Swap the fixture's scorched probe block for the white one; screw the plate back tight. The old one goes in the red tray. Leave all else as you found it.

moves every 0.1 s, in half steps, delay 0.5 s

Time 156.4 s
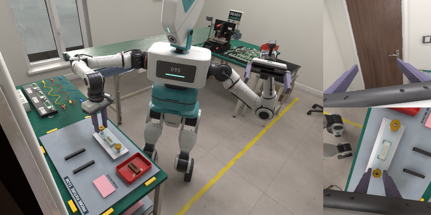C535 R437664429500600500450500413037e399609492 L600579405459507409409498541128e649646462

R500500500500390500500
R500500500500392500500
R500500500500392500500
R500500500500390500500
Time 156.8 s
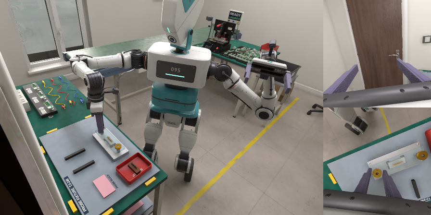C535 R437664429500600500531500405037e399610492 L600579405459507409409498541128e649646462

R500500500500416500500
R500500500498460501500
hold
R500500500500500500500
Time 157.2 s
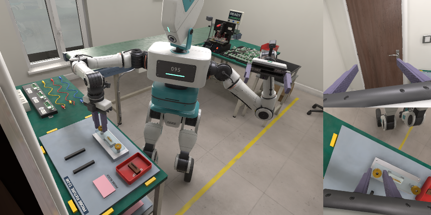C535 R437664429500600500591500460037e399610492 L600579405459507409409498541128e649646462

hold
hold
R500500500500500500483
hold
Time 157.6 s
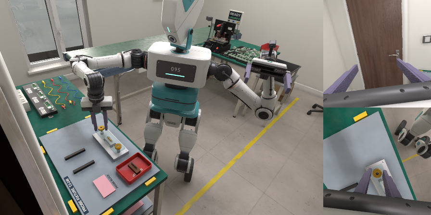C535 R437664429500600500598500518037e399610492 L600579405459507409409498541128e649646462

hold
hold
hold
hold
R500500500500524500500
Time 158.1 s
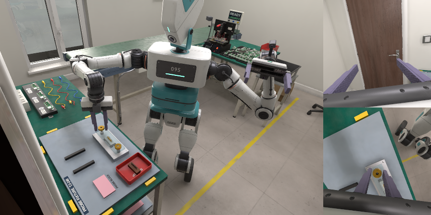C535 R437664429500600500598500518037e399610492 L600579405459507409409498541128e649646462

R500500500500566500490e498490501
R500500500500594500500
R500500500500602500500
R500500500500604500500
R500500500500604500500
